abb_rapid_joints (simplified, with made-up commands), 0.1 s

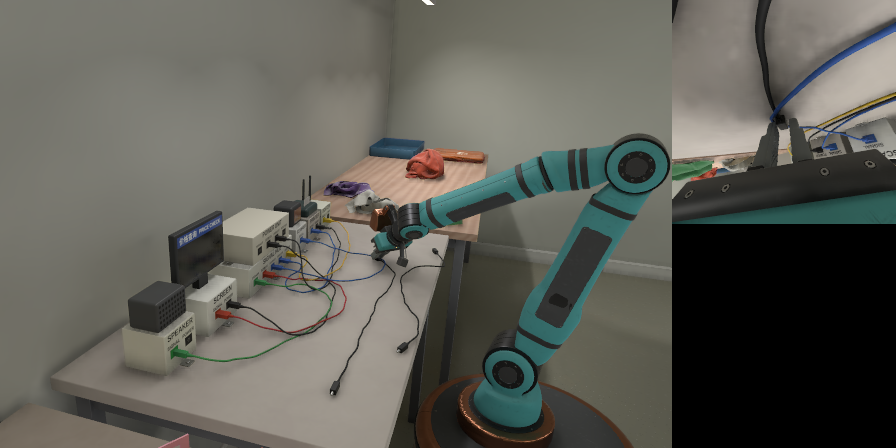R joints -6 -22 142 -50 29 69, 519 -32 20, 64 -30 -70, 43 90 0, 16. Camera -219 1264 602, 54 -78 -31, -81 -58 4
MoveAbsJ [-6.4,-22.3,141.7,-49.6,29.3,69.3], v10, fine, tool0;
g_MoveTo 16.2;

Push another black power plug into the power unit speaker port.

MoveAbsJ [-6.3,-22.3,141.7,-49.6,29.2,69.2], v20, fine, tool0;
